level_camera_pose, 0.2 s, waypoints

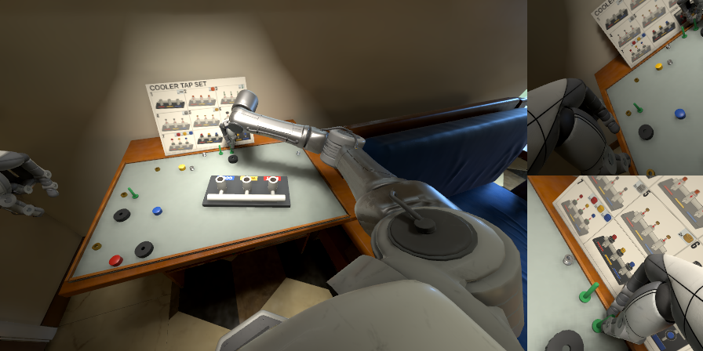R -147 453 659, 0 100 0, -70 1 72, 0, tips 17 39 135, 17 60 137, 7 47 80, -11 43 72. L -438 282 214, 0 100 0, 24 0 -97, 17, tips 15 -27 134, 17 -75 136, 7 -47 80, -11 -44 71. Base. Camera 508, 0 70 71, 100 0 0
R463613415500600500430501572000t500500500i500500500m500500500r500500500 L390571304500600500524500403017t500500500i500500500m500500500r500500500 B500500500

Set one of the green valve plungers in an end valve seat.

Rt501513495i502488495m500500496r500500497 Lt500501500
